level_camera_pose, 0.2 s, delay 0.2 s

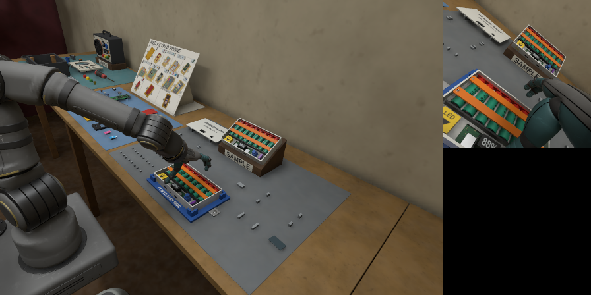R -72 454 591, -9 99 11, 78 1 63, 81, tips 13 -27 94, 17 106 92, 3 100 96. Base. Camera 508, 3 52 86, 100 -6 0
R482613398491599511578501563081t500500500i500500500m500500500 B500500500

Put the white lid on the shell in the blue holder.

R482613399i501499502m500505499
